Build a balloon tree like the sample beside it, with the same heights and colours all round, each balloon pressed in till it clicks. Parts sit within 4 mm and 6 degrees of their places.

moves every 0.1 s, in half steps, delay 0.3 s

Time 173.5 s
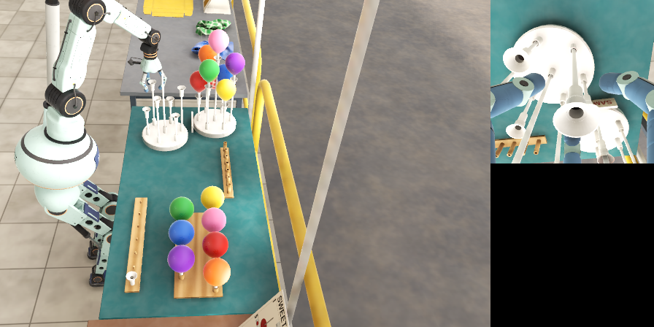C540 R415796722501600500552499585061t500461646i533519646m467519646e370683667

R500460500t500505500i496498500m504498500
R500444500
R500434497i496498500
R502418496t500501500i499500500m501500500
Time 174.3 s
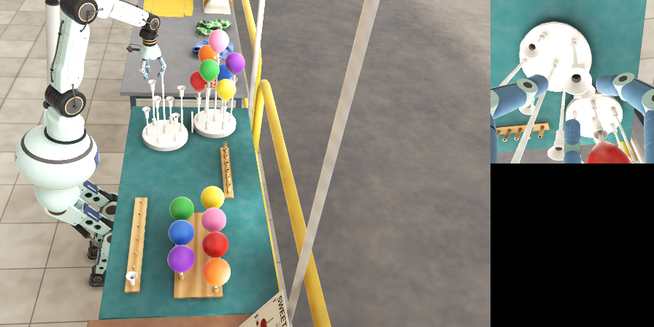C540 R416773721501600501552499585052t500466646i529517646m470517646e363680658

R525436437t500502500i497498500m502499500
R530454421t500501500i501500500m501500500
R535472409
R537490405t500499500
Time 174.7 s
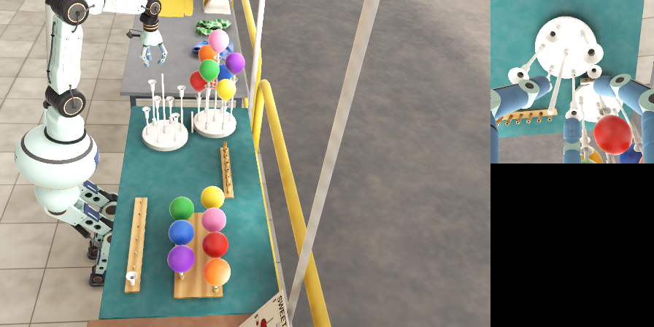C540 R420756710501600500552499586047t500468646i527516646m472516646e357678652

R537506402
R537518402
R537526402
R537532402
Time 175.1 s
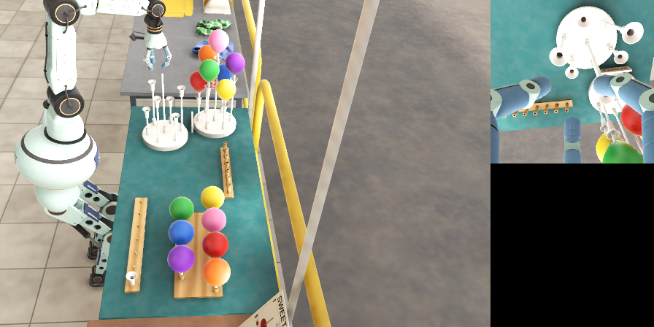C540 R428752690500600501552499586048t500468646i528516646m473516646e352677648

R536538403
R535542406
R533544406
R528546404
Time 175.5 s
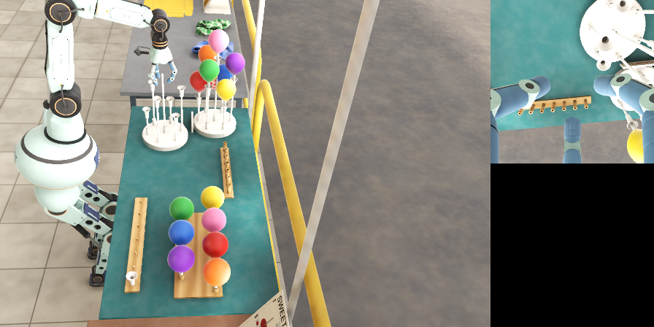C540 R435759668500600500552500586048t500468646i528516646m473516646e353677650

R523546404499498498500
R520544404
R516546405
R514546403
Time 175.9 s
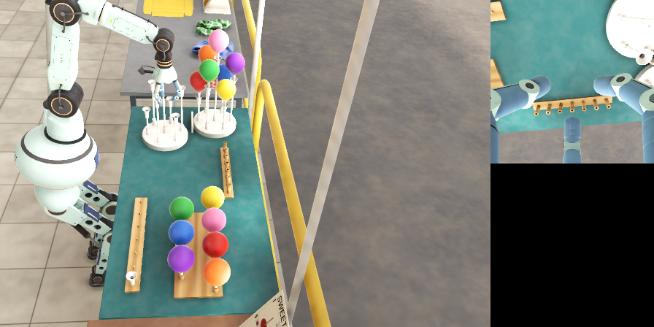C540 R442768647500600500551500586048t500468646i528516646m473516646e359678650

R512546403
R507546401
R506546403
R503546400
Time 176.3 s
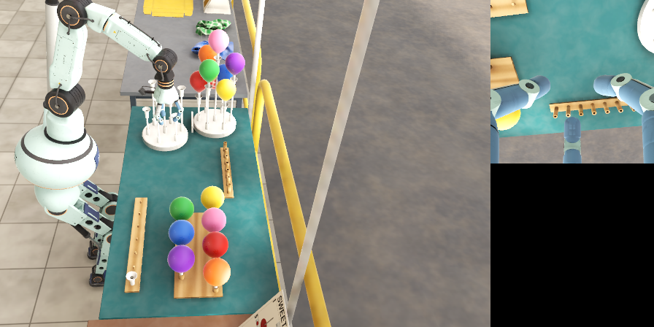C540 R445777626500600500551500586048t500468646i528516646m473516646e368680647

R500546402497498500500
R499544403
R497546402
R496546400
